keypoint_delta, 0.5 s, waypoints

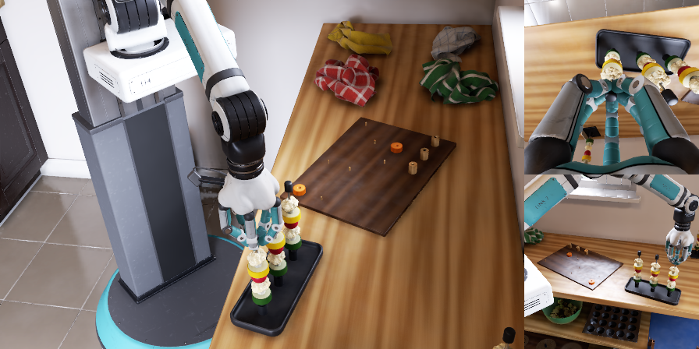R -79 772 864, 0 100 -1, 95 0 30, 9, tips 0 -12 145, 10 -4 145, 6 11 145, -7 11 145, -12 -4 146. Base. Camera 1797, -5 59 81, 100 8 0

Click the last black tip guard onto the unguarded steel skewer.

R499491501508500504491500499t500517489i477508483m486479483r514479483l525509482 B500500500
